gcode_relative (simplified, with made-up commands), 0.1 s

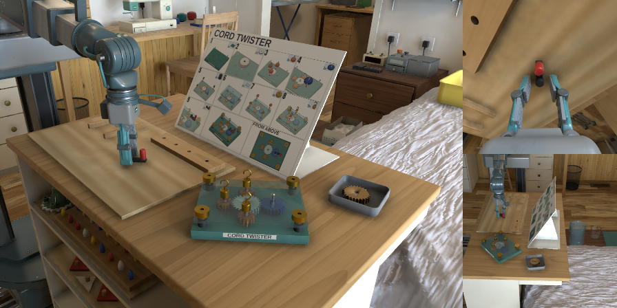R 625 37 25, 0 0 -100, 65 -76 0, 35. Base. Camera 1342 -390 430, -61 66 -44, 73 69 2

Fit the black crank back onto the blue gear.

G91 G1 X0.0 Y0.0 Z0.6 A0.0 B0.0 C0.0 S0.0
